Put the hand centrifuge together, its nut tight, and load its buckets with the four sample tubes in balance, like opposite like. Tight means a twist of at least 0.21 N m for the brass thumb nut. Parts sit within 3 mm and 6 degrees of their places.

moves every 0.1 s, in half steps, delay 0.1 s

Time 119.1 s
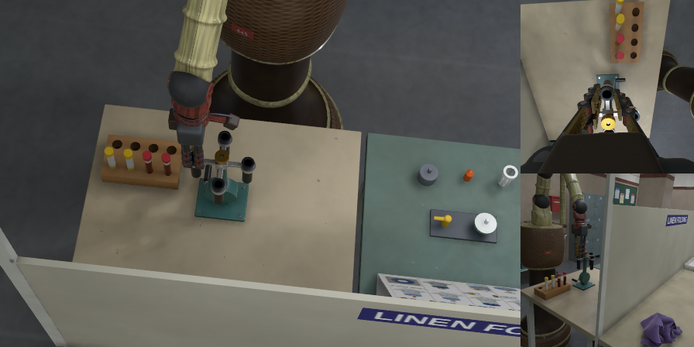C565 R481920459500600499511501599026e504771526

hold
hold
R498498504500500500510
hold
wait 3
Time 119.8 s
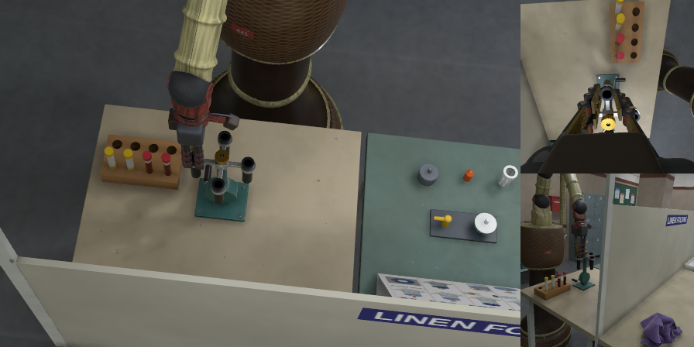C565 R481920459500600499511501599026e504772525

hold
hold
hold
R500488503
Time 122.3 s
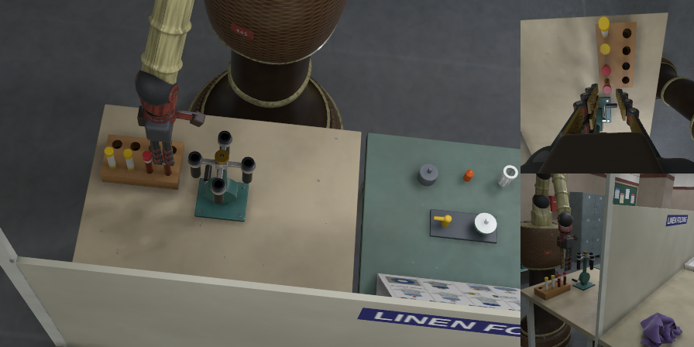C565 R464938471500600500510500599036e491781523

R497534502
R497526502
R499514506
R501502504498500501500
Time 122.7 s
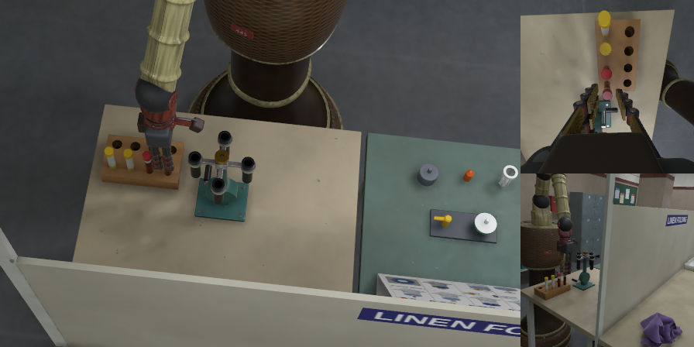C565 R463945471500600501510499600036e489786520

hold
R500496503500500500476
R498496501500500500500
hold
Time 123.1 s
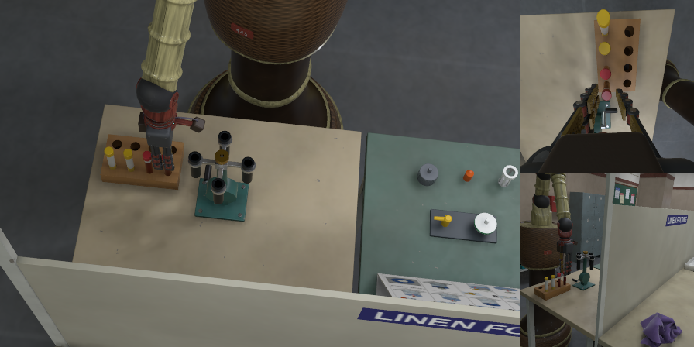C565 R463945471500600500510500600036e489786520

hold
hold
hold
hold
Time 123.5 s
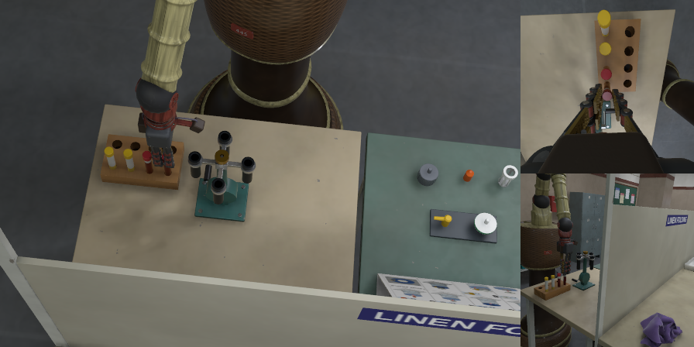C565 R463945471500600500510500600020e489786520

hold
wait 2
R500478503
R500454503
R500426503
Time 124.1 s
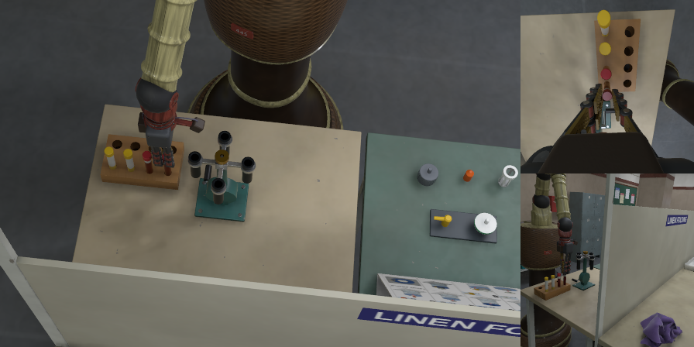C565 R463944471500600500510500600019e489785521

R502410503
R503396500
R506388501
R509386499
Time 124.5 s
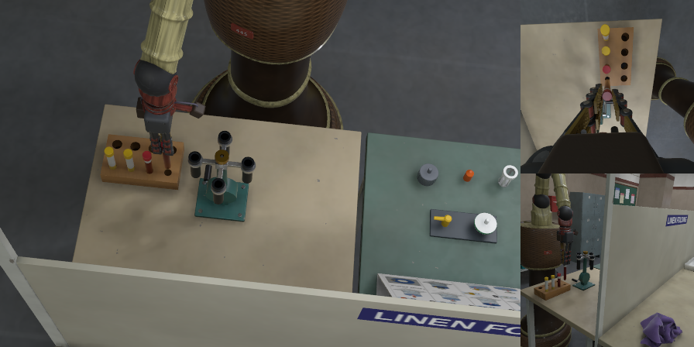C565 R464927471499600499510501600019e494774528

R513386498
R521388495
R530390494
R540394491
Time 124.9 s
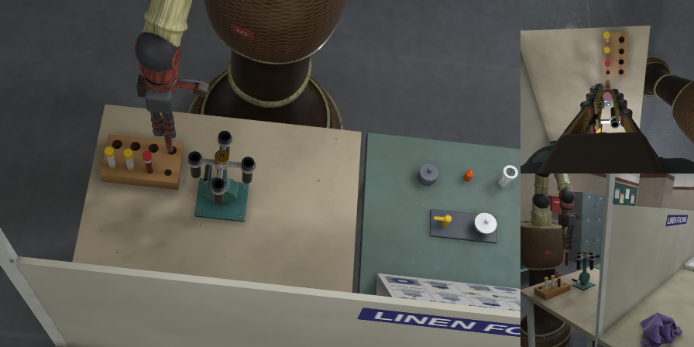C565 R467901469499600500510500600019e503759541

R550398487
R565412481
R579426476
R593452472
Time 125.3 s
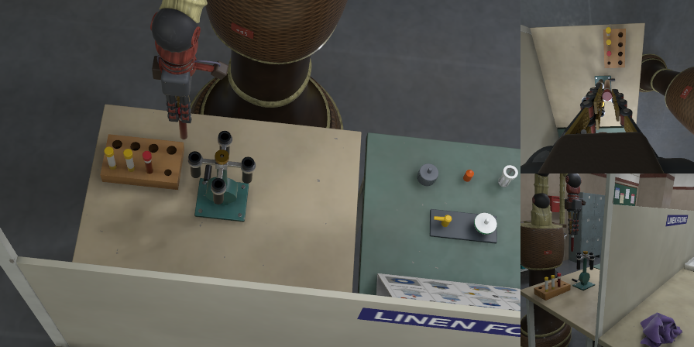C565 R479882466499600500510500600019e511752548

R600476469
R603506469
R595524472
R575540479
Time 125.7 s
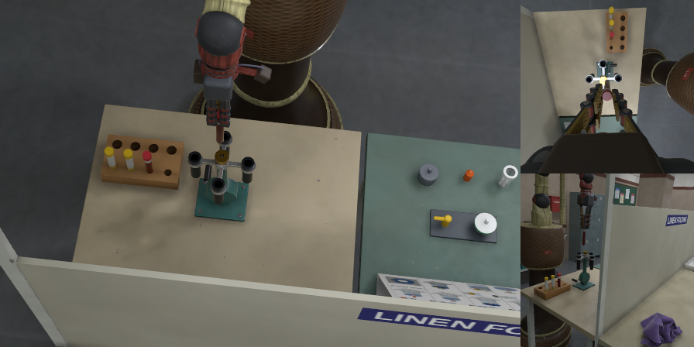C565 R497878460499600500510500600019e517752546

R556542485
R531536495
R511526502
R501512504
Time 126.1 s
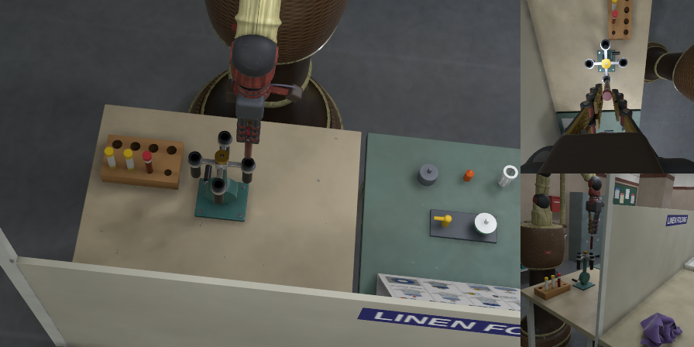C565 R510887455499600501510499600019e520755540

R498504504
hold
hold
hold
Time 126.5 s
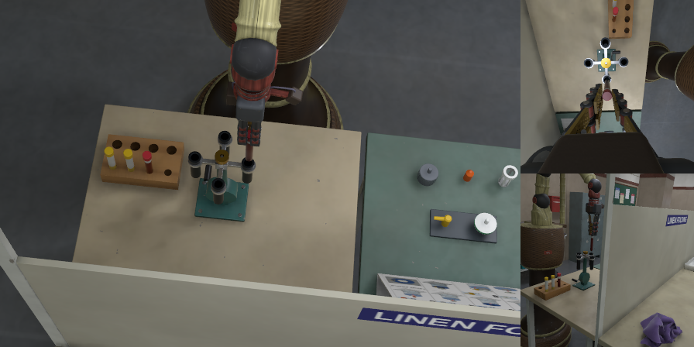C565 R510889456500600500510500600019e520756539

R498504501
R498510501
R497516502499500498500
R498516504
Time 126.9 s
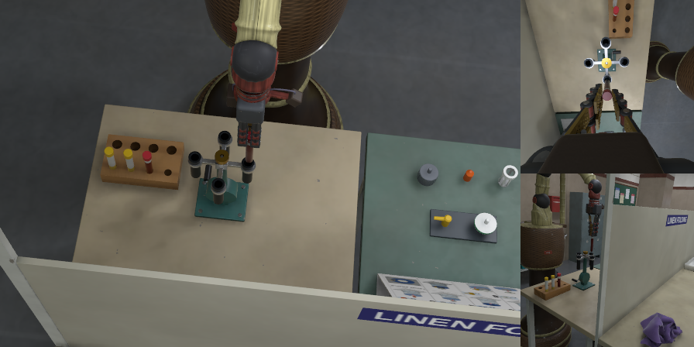C565 R510890455500600500510500600019e520757538

R499524506
R500534503
R500552503
R498562501
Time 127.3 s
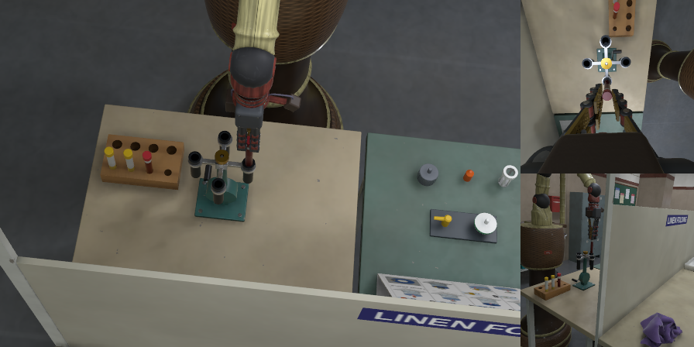C565 R510896455500600500510500600019e520759536

R498564504
R500552503
R501534504
R499518506
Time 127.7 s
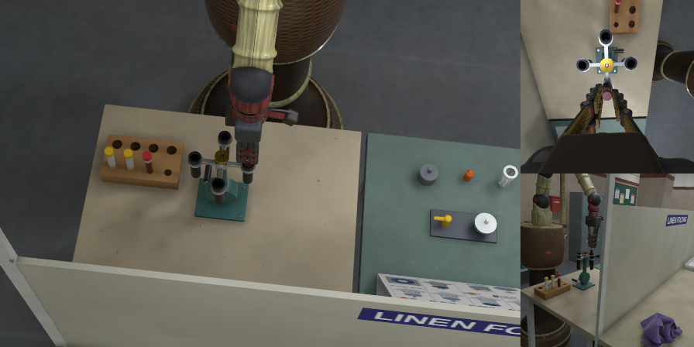C565 R509909455500600500510500600019e519765529

R498506504
hold
hold
R500496503500500500512
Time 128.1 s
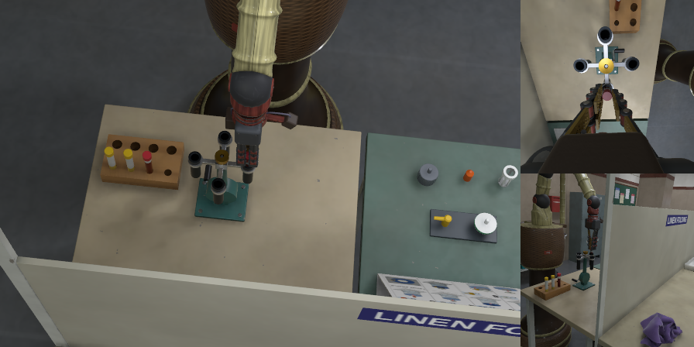C565 R509912455500600500510500600019e518766528

hold
hold
hold
hold
hold
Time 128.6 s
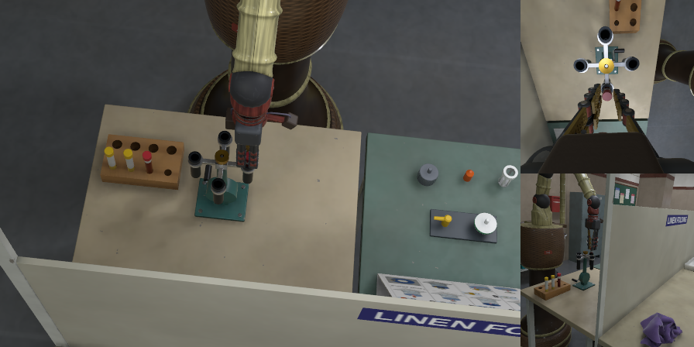C565 R510912455500600500510500600031e519766528

R500494503
R500478503
R498460504500500500505
R490450507
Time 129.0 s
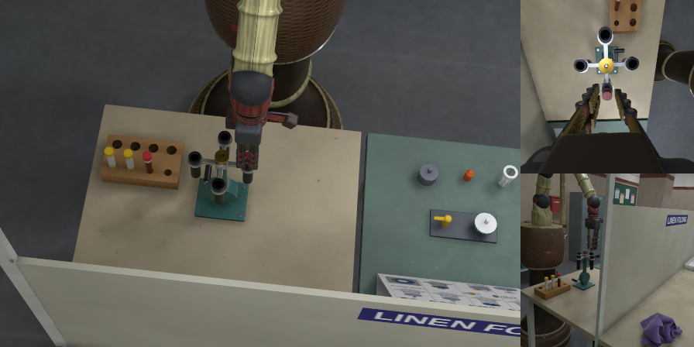C565 R510910455500600500510500600031e519764530

R480450509
R457462515
R433476520
R412496528
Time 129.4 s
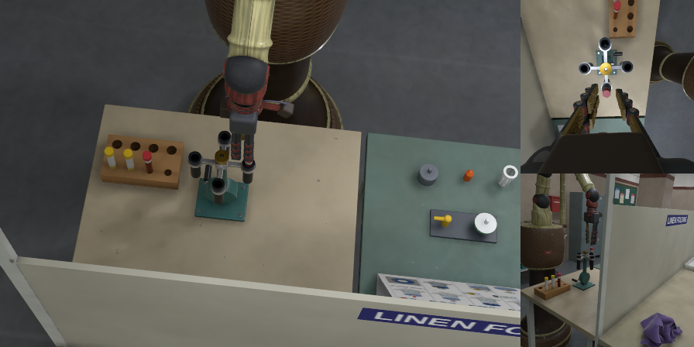C565 R503901457500600500510500600036e516761535

R401512530
R400528531
R401534530
R406542530500500503500
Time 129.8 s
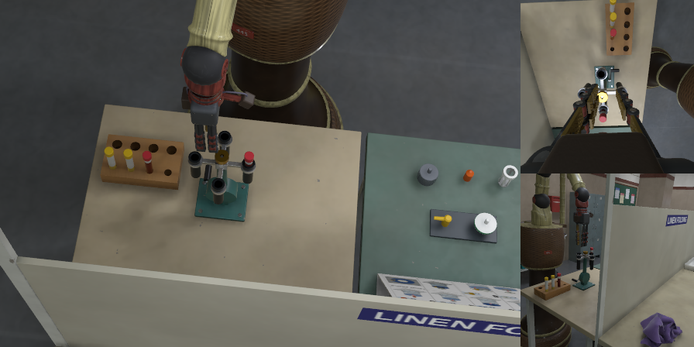C565 R486904462501600500510500600036e508762535

R409550530
R414558531
R418564526
R427572522
